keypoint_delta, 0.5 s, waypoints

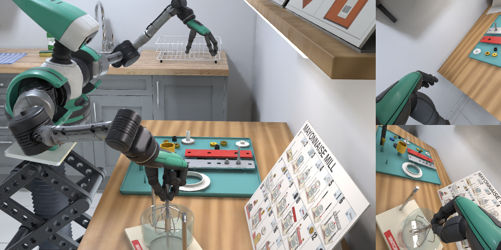R -49 479 848, 6 100 2, 67 -6 74, 0, tips 16 42 123, 24 51 126, 5 52 124, -10 43 57, -22 42 52. L 53 347 1833, 0 100 1, -92 -1 39, 96, tips 15 12 123, 21 -106 124, 4 -106 125, -13 -107 122, -28 -104 102. Base. Camera 640, 0 35 94, 100 0 0

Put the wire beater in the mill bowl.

R499511500501501502502501502t500503499i499497499m501498500r500500500l500500500 L500500500 B500500500
